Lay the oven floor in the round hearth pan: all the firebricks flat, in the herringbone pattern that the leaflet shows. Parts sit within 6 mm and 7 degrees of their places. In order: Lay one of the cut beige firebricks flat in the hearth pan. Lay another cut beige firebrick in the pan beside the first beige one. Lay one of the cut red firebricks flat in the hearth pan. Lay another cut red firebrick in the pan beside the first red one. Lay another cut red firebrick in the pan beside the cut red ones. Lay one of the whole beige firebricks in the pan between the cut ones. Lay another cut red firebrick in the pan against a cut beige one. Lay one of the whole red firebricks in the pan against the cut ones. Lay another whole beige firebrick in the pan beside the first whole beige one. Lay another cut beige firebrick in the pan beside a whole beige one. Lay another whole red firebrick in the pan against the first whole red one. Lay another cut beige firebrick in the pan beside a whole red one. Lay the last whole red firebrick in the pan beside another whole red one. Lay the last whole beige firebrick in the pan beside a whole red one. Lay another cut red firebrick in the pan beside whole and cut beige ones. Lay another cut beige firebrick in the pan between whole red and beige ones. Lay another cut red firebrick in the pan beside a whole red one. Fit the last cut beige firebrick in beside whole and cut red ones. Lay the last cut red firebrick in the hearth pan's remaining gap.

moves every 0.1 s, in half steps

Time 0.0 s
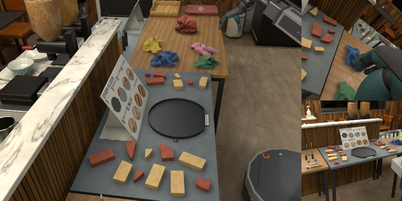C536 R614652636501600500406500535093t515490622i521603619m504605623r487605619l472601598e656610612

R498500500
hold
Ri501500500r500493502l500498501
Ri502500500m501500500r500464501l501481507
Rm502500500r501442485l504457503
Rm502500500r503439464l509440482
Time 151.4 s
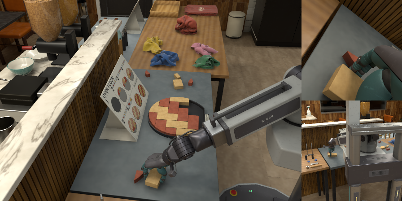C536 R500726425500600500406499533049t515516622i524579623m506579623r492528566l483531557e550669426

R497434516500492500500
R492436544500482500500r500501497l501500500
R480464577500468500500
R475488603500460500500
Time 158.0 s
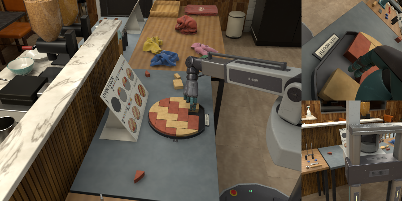C536 R555725547500600500487500401063t515508622i524587623m506587623r492530576l482531568e569667556

R488440455t500505500i500499500m500495500
R480466417t500508500i500495500m500492500
R477488397t500510500i500491500m500494500
R477496395498500500500i500490500m500494500
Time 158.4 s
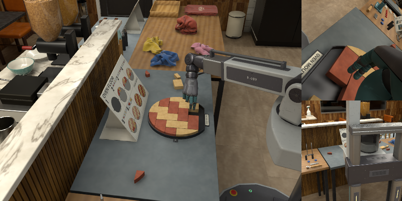C536 R552714532500600501487501401050t515516622i524582623m506580623r492531578l482532570e568659541

R482500415t500497500i500501500m500497499
R487500437t500507498i499497500m500492498r500499497l500500499
R492500464t500495500i500497500m500498500r499500500l500501501
Rt500499500i500499500
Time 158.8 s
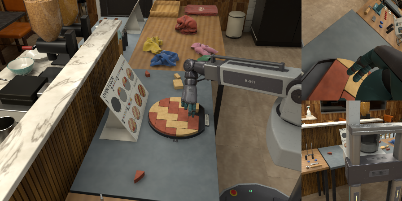C536 R549714518500600501487501401042t515520622i523579623m506574622r492531577l482532569e566658529

R498502500t500500501i500498500r500500501
Rt500508499i500494499m500496499r500500499l501500500
Rt500501500i500498500m500500499r500500499l500500501
Rt500501500i500499500
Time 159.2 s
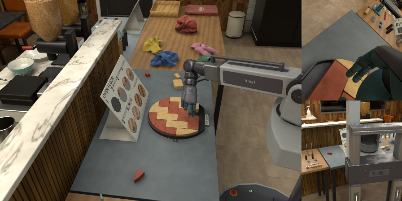C536 R549714517500600500487500401036t515522622i523573623m506573622r491531578l482532570e566659529

Rt500498500i500502500m500502500l500500501
Rm500501501
hold
hold
R500506506484498501500
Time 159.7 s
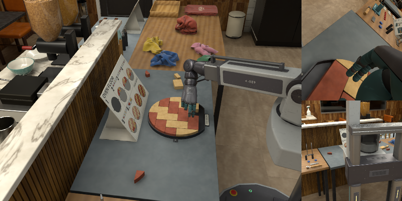C536 R549714517500600499488499401040t515520622i524575623m506575623r491531578l481532570e566659529

R500512510470498505500
R497518512464500506500
R500522508466500504500
R500520504478500501500
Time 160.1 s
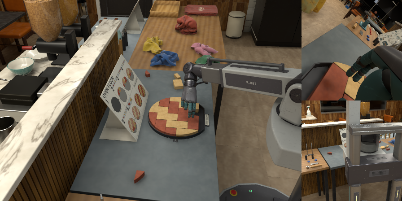C536 R549718518496597474489474404040t515520622i524575623m506575623r491531578l481532570e566669540

R498516502
R498508500498500500500
hold
hold
R498502500
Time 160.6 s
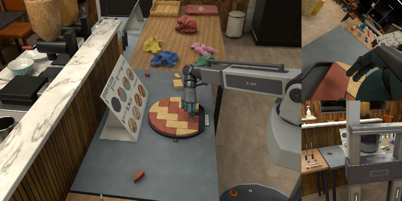C536 R549720518497596472489472405040t515520622i524575623m506575623r491531578l481532570e566672542

R498506500
R498510502
R500512502
R500512502
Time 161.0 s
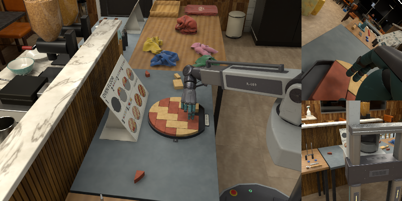C536 R549721518497596472489472405040t515520622i524575623m506575623r491531578l481532570e566673542

R498512500
R498510500
R498508500
R498508500
hold
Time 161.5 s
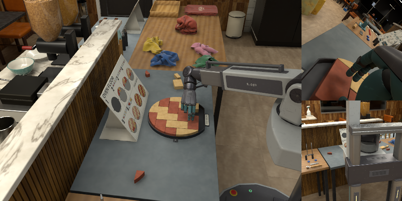C536 R549723518497596473489473404038t516522621i524575623m506575623r491531578l481532570e566674542

Rt499497502
hold
R498500500t499496502
R498494498500500500500t499495502
R496480494508502498500t499494501
